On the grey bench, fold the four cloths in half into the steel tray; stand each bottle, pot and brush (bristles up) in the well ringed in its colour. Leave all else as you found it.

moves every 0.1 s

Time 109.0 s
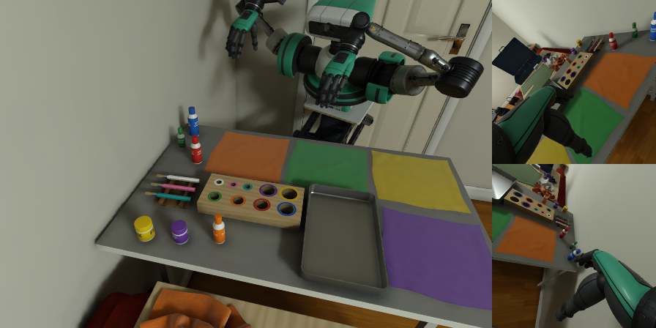C538 R497591538500600499439499421096t515488623i521606624m504606625r487607622l472604602e500575637 L562607478501600500562499579096t515512623i521394624m504394625r487393622l472396602e652587467

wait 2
R500501500 L500501500
Re500495502 Le502496501
Re500490504 Le504492502
Re500487505 Le506488503
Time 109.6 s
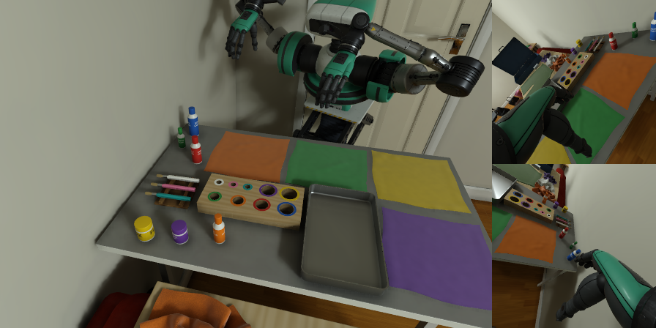C538 R497591538500600499439499421096t515488623i521606624m504606625r487607622l472604602e500573638 L562607477501600500562499579096t515512623i521394624m504394625r487393622l472396602e653586468

Re500487505 Le506488503
R500502500e500485505 L500502499e506487504
Re501483506 Le506485504
Re501481506 Le506483505
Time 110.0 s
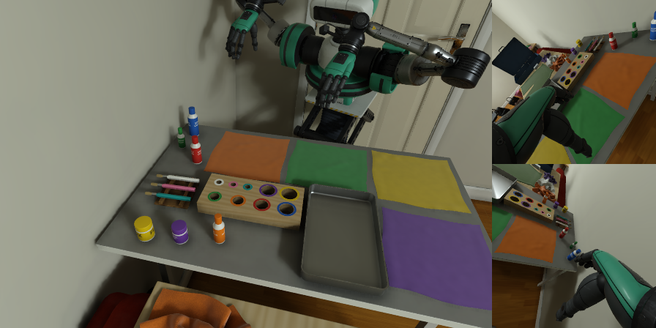C538 R497592538500600499439500421096t515488623i521606624m504606625r487607622l472604602e500567640 L562608477501600500562499579096t515512623i521394624m504394625r487393622l472396602e656580469

Re501479505 Le506482505
Re501478505 Le506481505
R501501500e501478505 Le505482505
R501501500e501478504 Le504483504
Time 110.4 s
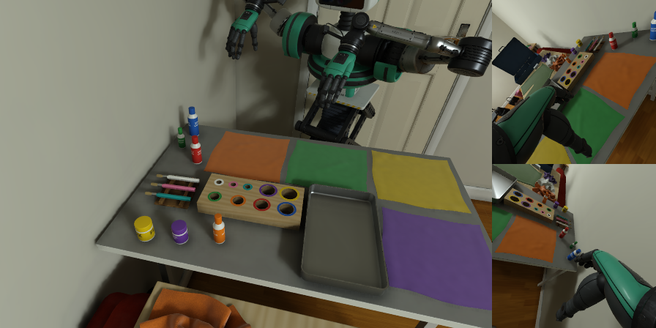C538 R497592538500600500439500421096t515488623i521606624m504606625r487607622l472604602e500558642 L562608478501600500562499579096t515512623i521394624m504394625r487393622l472396602e658573471

Re501477504 L500500500e504482504
Re501476504 Le503481505
R501500501e502476503 Le503481504
Re502477502 Le502482504
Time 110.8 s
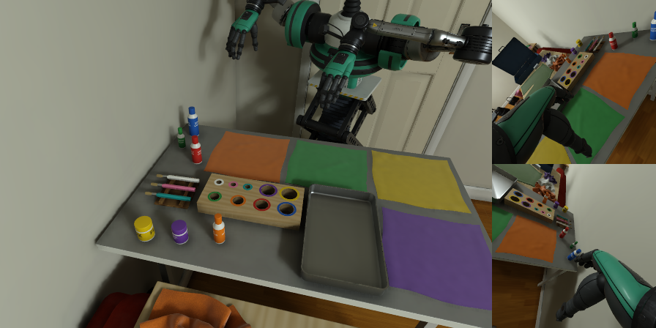C538 R497592538500600499439500421096t515488623i521606624m504606625r487607622l472604602e501548643 L562608478501600501561499579096t515512623i521394624m504394625r487393622l472396602e659565473

Re501478501 L500500500e502484504
R500499500e501480501 Le501485503
Re501483501 L500499500e501487503
Re500487500 Le500490502
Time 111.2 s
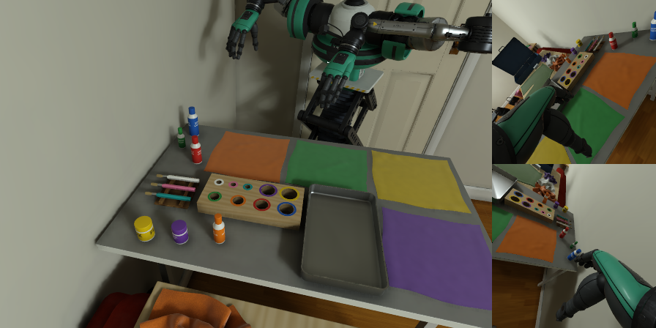C538 R497592538500600499439500421096t515488623i521606624m504606625r487607622l472604602e501540643 L562608478501600501561499579096t515512623i521394624m504394625r487393622l472396602e660559474

Re500489500 Le500492501
R500498500
Re501495501 L500499500e500497501
hold
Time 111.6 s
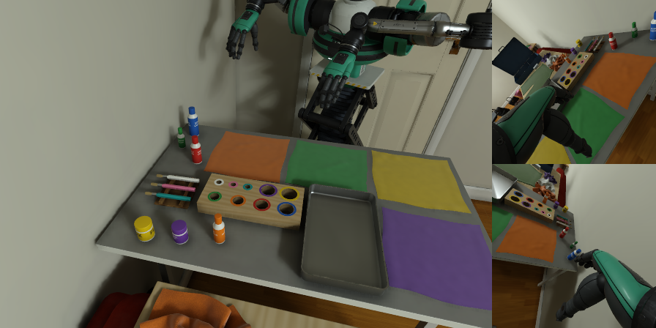C538 R497592538500600500439500421096t515488623i521606624m504606625r487607622l472604602e501536643 L562608478501600501562499579096t515512623i521394624m504394625r487393622l472396602e660557475

hold
hold
B501501500
B506503502
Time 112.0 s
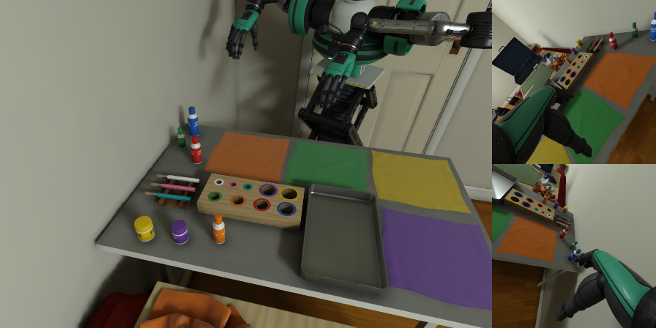C538 R497591538500600499439499421096t515488623i521606624m504606625r487607622l472604602e502536643 L562608478501600501562499579096t515512623i521394624m504394625r487393622l472396602e660556475

B514507504
R500500498 B522512507
B529517509
B535520511
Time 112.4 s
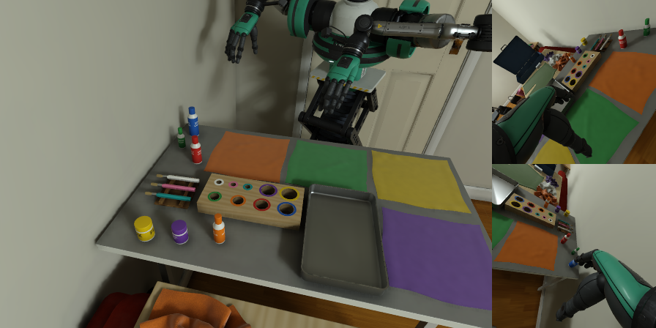C538 R497591525500600499440499420096t515488623i521606624m504606625r487607622l472604602e499536632 L562607466501600500560499580096t515512623i521394624m504394625r487393622l472396602e661556467

B538521512
B539521512
B537521511
B533519510
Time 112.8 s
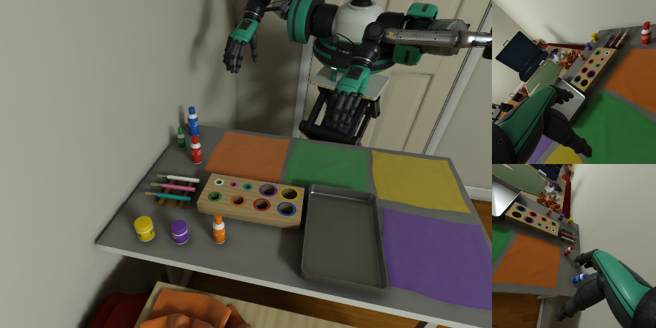C538 R496592503500600499443500418096t515488623i521606624m504606625r487607622l472604602e495536611 L564608446501600501557499582096t515512623i521394624m504394625r487393622l472396602e662556451

B527515509
B520511507
B511506503
hold
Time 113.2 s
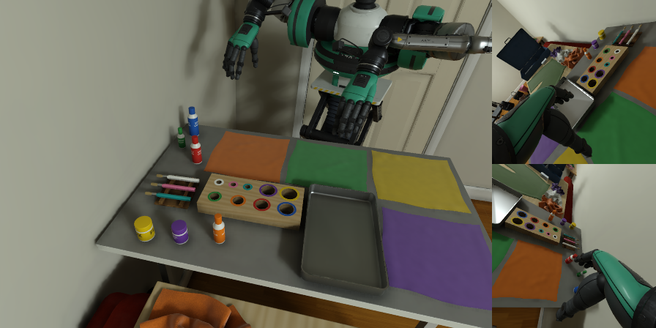C538 R496592493500600500444500417096t515488623i521606624m504606625r487607622l472604602e494536599 L565608437501600501556499583096t515512623i521394624m504394625r487393622l472396602e664556442

hold
hold
hold
hold
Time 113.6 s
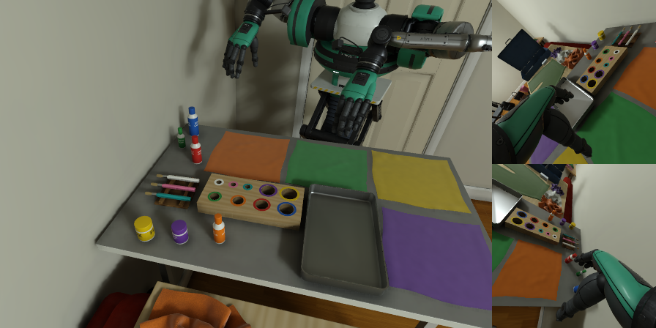C538 R496591494500600499444499417096t515488623i521606624m504606625r487607622l472604602e494536599 L565607438501600501556499583096t515512623i521394624m504394625r487393622l472396602e663556442

hold
R499499502
R496499504
R492499506501500500500e500504506
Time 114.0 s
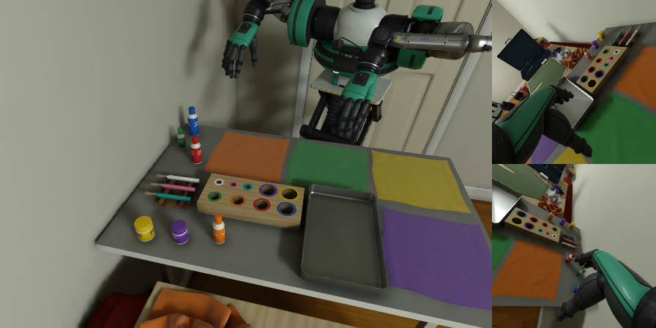C538 R495591495500600499444499417096t515488623i521606624m504606625r487607622l472604602e493537600 L565607438501600501556499583096t515512623i521394624m504394625r487393622l472396602e663556442

R488499508502500499500e500506509
R485499511502499498500e501509512
R482500514502498498500e500513514
R481501516502497497500e500516515
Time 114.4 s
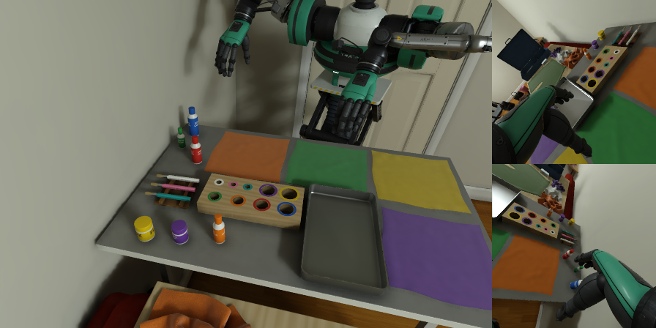C538 R489591500503600502446503416096t515488623i521606624m504606625r487607622l472604602e493541604 L565607438500600501556499583096t515512623i521394624m504394625r487393622l472396602e663556442

R482502517503495496500e498519514
R483505517503493495500e497523513
R486507515502491495500e497525512
R489511513501488494500e496528509
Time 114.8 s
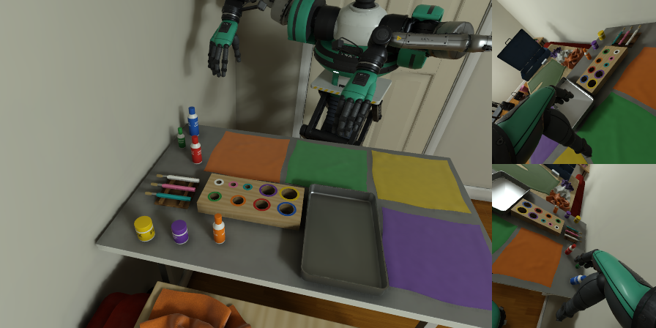C538 R483594507509599505456509411096t515488623i521606624m504606625r487607622l472604602e493550610 L565608438501600501556499583096t515512623i521394624m504394625r487393622l472396602e663556442

R494512510501485493500e494531506
R498514507500482493500e493531501
R503515502499478493500e491532496
R508515497498475494500e489532490
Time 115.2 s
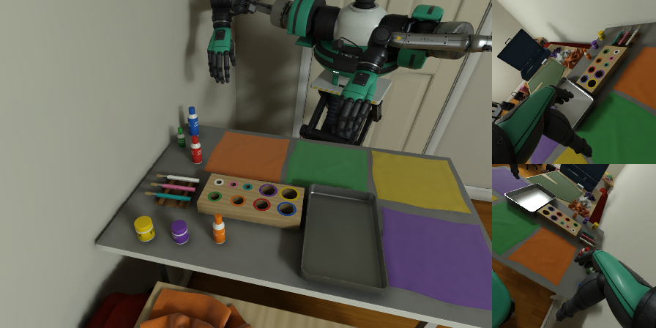C538 R482599509517598508478511403096t515488623i521606624m504606625r487607622l472604602e490562611 L565607438500600501556499583096t515512623i521394624m504394625r487393622l472396602e663556442

R513514492497472495500
R516513488496470496500
R519511485495469497500e487524476
R521509483494467498500e487515472
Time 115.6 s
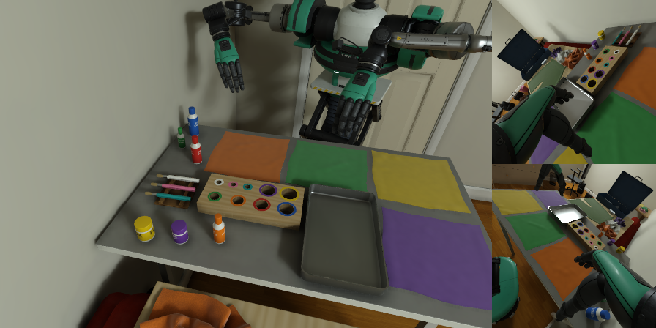C538 R489605504519598510525505403096t515488623i521606624m504606625r487607622l472604602e485574603 L565607438501600501556499583096t515512623i521394624m504394625r487393622l472396602e663556442

R522505482493467499500e488505470
R522505482493467500500e489503468
R521503482493468502500e491501470
R520502484493469503500e492496468
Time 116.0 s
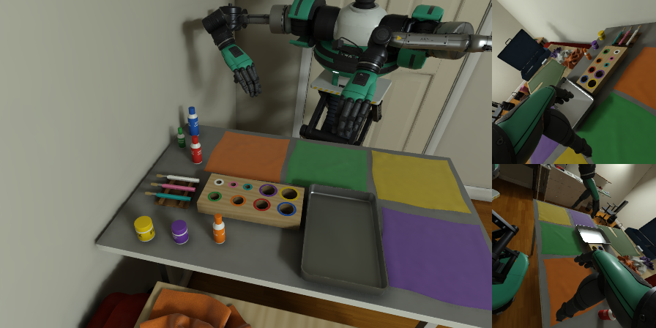C538 R498606496513599508566497425096t515488623i521606624m504606625r487607622l472604602e480576591 L565607438501600501556499583096t515512623i521394624m504394625r487393622l472396602e663556442

R518500486494471503500e494491472
R515499488495474503500e495489473
R512498489495477503500e497486477
R509499491496479504500e498486479
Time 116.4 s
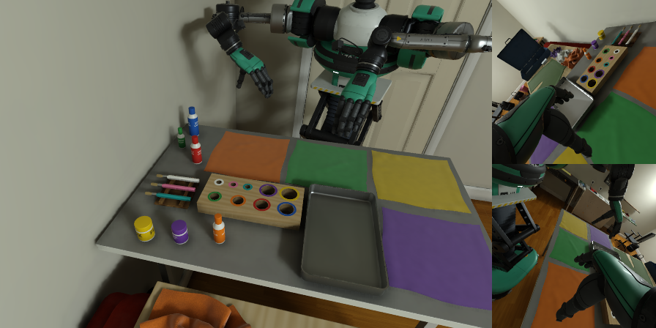C538 R503606491506600504589497454096t515488623i521606624m504606625r487607622l472604602e478572580 L565608438501600501556499583096t515512623i521394624m504394625r487393622l472396602e663556442

R507496493496482504500e499487483
R505498495497485503500e500487487
R503498496498488502500e500490489
R502498497498491502500e501490491
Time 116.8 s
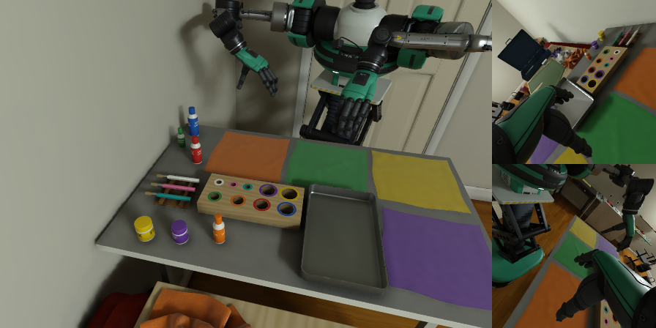C538 R505605489501600501596499473096t515488623i521606624m504606625r487607622l472604602e478566574 L565608438501600501556499583096t515512623i521394624m504394625r487393622l472396602e663556442

R502500498499494501500
hold
hold
hold
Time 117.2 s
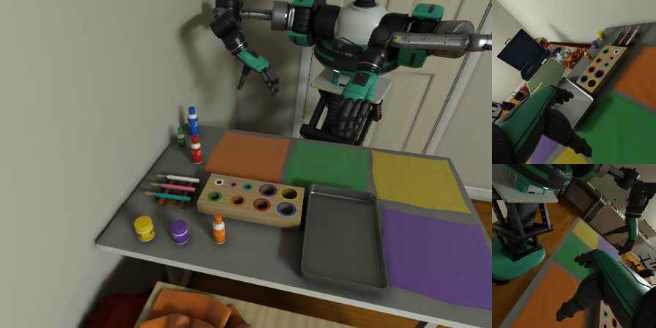C538 R505605488500600500597500477096t515488623i521606624m504606625r487607622l472604602e478565572 L565607438501600501556499583096t515512623i521394624m504394625r487393622l472396602e663556442

hold
hold
R500500500t500504501i500496501m500496500r500496500l500497502 L496500501500502500500t500496501i500504501m500504500r500505500l500503502
R500501501t500510501i500490501m500490500r500490500l500493504 L491501502500505500500t500490501i500510501m500510500r500510500l500507504
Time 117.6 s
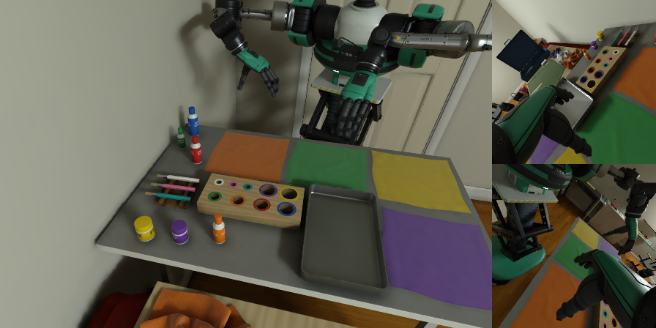C538 R505605488500600500597500477096t515489623i521604625m504605625r487606622l472604603e478565572 L564607438500600501557499582096t515511623i521396625m504395625r488394622l472396603e663556442

R500503500t500510501i500488501m500488500r500488500l500491504 L484502502500508500500t500489501i500512501m500512500r500512500l500509504
R500504500t500512500i500488500m500488500r500488500l501491504 L479502502500510500500t500487500i500512500m500512500r500512500l501509504
R500504500t500512500i500489500m500488500r500488500l501492503 L473503503500513500500t500488500i500511500m500512500r500512500l501508503
R500504501t500512500i500490500m500488500r500489500l500491502 L469504504500516500500t500489500i500510500m500512500r500511500l500509502
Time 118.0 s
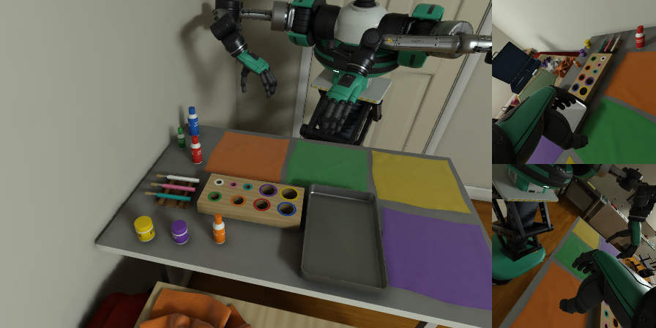C538 R505607488500600500597500477066t515506624i521587626m504588625r488588622l473591608e478566572 L555609439501600501570499572066t515494624i521413626m504412625r488412622l473409608e657556441

R500505501t500510500i500495500m500497500r500494500 L466504505500517501500t500489500i500505500m500504500r500506500l500507501
R500505500t500501500i500499500m500499500r500499500 L466503505500517501500t500499500i500501500m500501500r500501500l500503500
R500505500t500504500i500497500m500498500r500499500l500498500 L466504504500517501500t500496500i500503500m500502500r500501500l500502500
R500505500500500501500t501518498i500490499m500493499 L466504504499517501500t501483498i500511499m500507499
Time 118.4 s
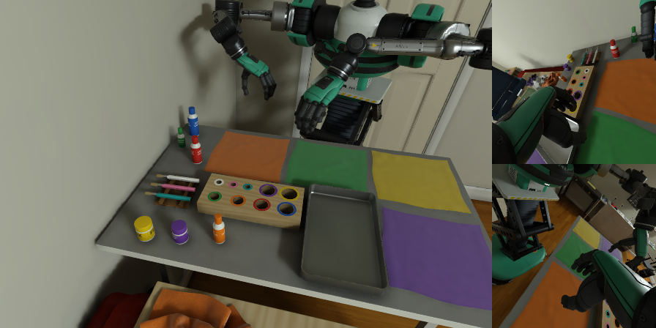C538 R505609488500600500597500477058t515511624i521583626m504584625r488584622l472585609e478566572 L542610441501600501583499555057t515488624i521417626m504416625r488416622l473415609e647558439

R500505500t500502500i500499500m500499500r500498500 L466505504500517501500t500497500i500502500m500501500
R500505500t500495500m500500501r500499500 L467504504500517501500t500505500i500497500m500499500r500501500
R500505500m500501500 L467504504500517501500e473503501
R500505500e500498501 L467504505500517501500i500498500
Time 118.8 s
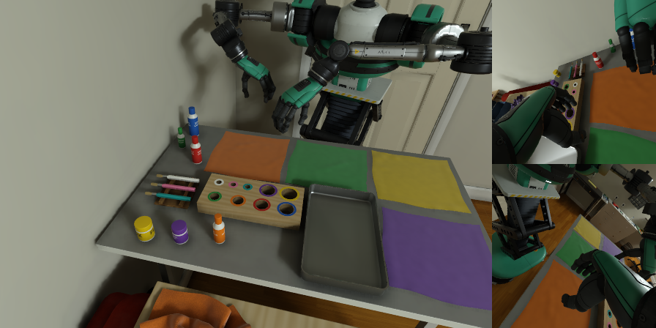C538 R505612488499600500597501477054t515513624i521582626m504582625r488583622l472584609e478567572 L527613443501600501595499531054t515487624i521418625m504418625r488417622l472416609e636560439

R500504500e500497500 L466504504500517500500
R500503500e500499501 L466503504500517501500
R501506501 L467505505500517501500
R500505501 L467503504499517501500
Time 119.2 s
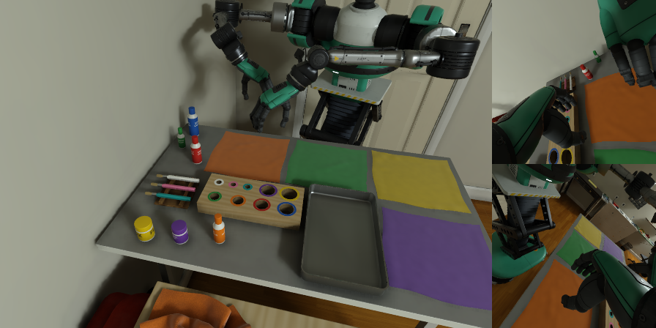C538 R505614488500600500597501477055t515512624i521582626m504581625r488583622l472584609e478567573 L513614445501600501600499507055t515488624i521418625m504418625r488417622l472416609e623563441

R500505500 L467504504499517501500
R500505500 L467505504500516501500
R501504500 L471504504500514500500
R501504501 L476503503500512500500
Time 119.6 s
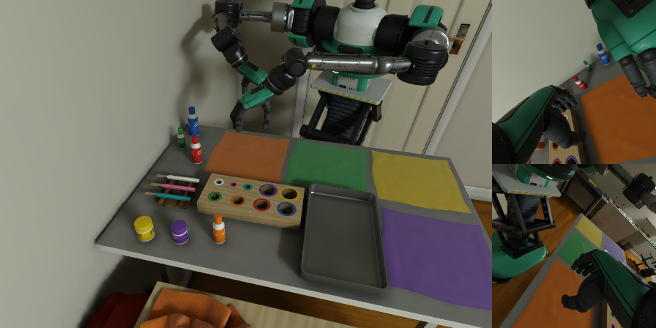C538 R505615488499600500597501477055t515512624i521582626m504581625r488583622l472584609e478568573 L500616446501600500599499485055t515488624i521418625m504418625r488417622l472416609e609569446

R500503501 L482502502500509501500
L488502502500507501500
R501500500 L494501501
R501500500 L498500501
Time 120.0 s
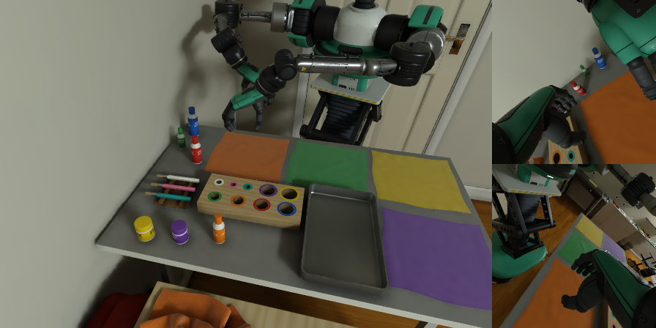C538 R505616488499600500597501477055t515512624i521582626m504581625r488583622l472584609e478568573 L495616447500600500597500477055t515488624i521418625m504418625r488417622l472416609e601572451

hold
hold
R500500500 L500500500
R500505500e499517499 L500506500e499515499
R501514499e497538497 L500515500e498536498
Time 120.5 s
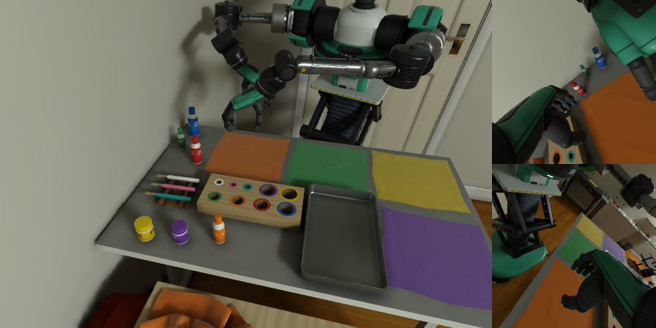C538 R505618488499600500597501477055t515512624i521582626m504581625r488583622l472584609e478570573 L496618447500600500597500477055t515488624i521418625m504418625r488417622l472416609e601573451

R500524499501500499500e497551497 L500526499501500499500e496551497
R499528499e497554496 L499530498e495554497
R499527499e498552496 L500529498e496551497
R500522500e498544497 L500522500e497542496
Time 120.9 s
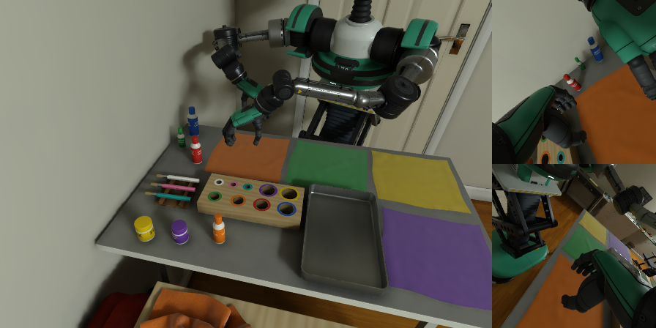C538 R505629488500600501597500477055t515512624i521582626m504581625r488583622l472584609e477592571 L495630446500600501597500477055t515488624i521418625m504418625r488417622l472416609e600595449

R501519501e498540496 L501518501e496538496
R501519501e499542496 L501518501e495540498
R501516500e499543495 L500516501e494540499
R500508500499500500500e500538493 L500508501499500500500e493533499
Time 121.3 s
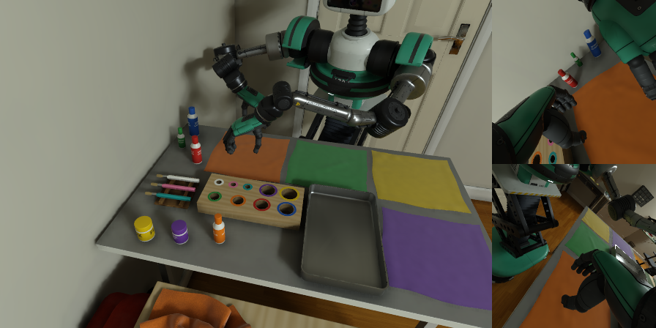C538 R505636488500600501597500477055t515512624i521582626m504581625r488583622l472584609e476608570 L495637447500600501597500477055t515488624i521418625m504418625r488417622l472416609e598611448

Re501524495 L501500501e495518501
R501498501 L501496501
hold
hold
